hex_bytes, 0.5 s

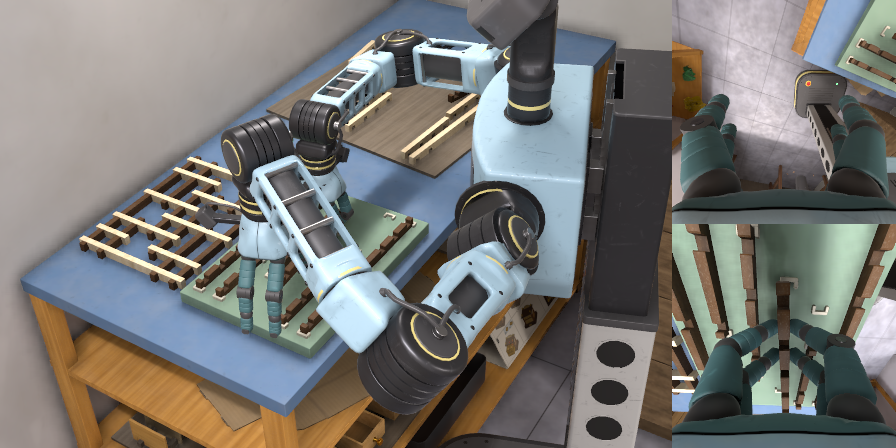R -80 1036 1366, 0 100 0, 87 0 -49, 6, tips 18 -11 131, 19 11 131, -19 11 131, -19 -11 131. L -125 826 961, 0 100 0, 24 0 97, 112, tips 19 65 131, 19 -65 131, -19 -65 131, -19 65 131. Base. Camera 1911, -3 60 80, 100 6 0

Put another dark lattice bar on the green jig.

7E180D8BC7FE80A880FFF800800800800800800800800800800800800800800800800800800000800800800800800800800800800800800800800800800
